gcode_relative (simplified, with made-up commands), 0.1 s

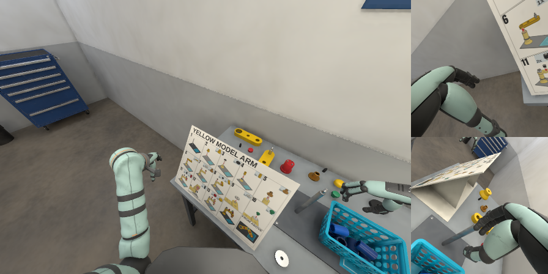R 266 -408 239, 1 0 -100, 68 74 1, 31, tips 13 18 104, 18 61 105, 3 63 105. L 435 221 126, 0 0 -100, -100 0 0, 81, tips 13 10 103, 18 -89 104, 3 -90 105. Base. Head 2 40. Camera 112 1 632, 72 2 -70, 3 -100 0

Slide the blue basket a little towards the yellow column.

T1 G91 G1 X0.5 Y0.0 Z-22.1 A0.5 B0.0 C1.0 S33.4
T2 G91 G1 X0.3 Y0.0 Z-0.1
